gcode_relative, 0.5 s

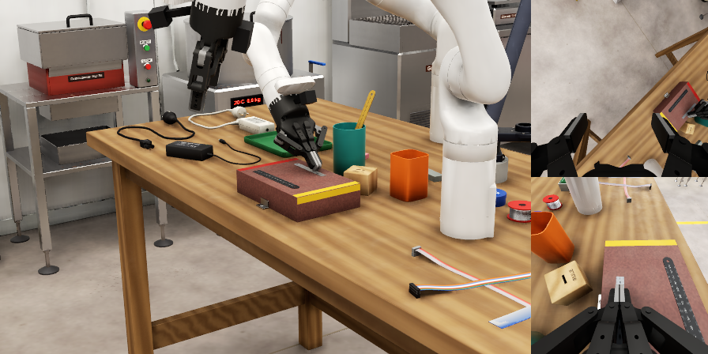R 357 140 75, -46 57 -68, 77 63 1, 0. L 472 569 302, 25 -25 -94, -3 -97 25, 85. Camera 180 1743 533, 16 -94 -29, -99 -16 -3

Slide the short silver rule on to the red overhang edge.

T1 G91 G1 X36.8 Y-40.9 Z0.1 A0.0 B0.0 C0.0 S0.1
T2 G91 G1 X0.1 Y-0.1 Z0.0
